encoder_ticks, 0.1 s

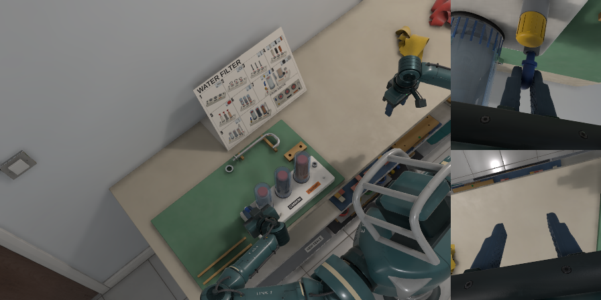R joints 103 78 -81 116 102 -107 40, 361 -360 1063, 0 0 -100, 0 100 0, 54. L joints 96 59 -124 135 16 -68 101, 453 219 909, 77 0 -64, 0 100 0, 13. Torso joints 380. Base. Camera -45 462 2393, 44 -20 -88, -62 -78 -13
3218,2938,1121,3372,3207,825,2504,54,3135,2722,639,3590,2227,1273,3197,13,380,0,0,2048

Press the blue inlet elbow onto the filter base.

3218,2937,1121,3372,3207,825,2504,54,3102,2713,635,3572,2192,1279,3214,0,380,0,0,2048
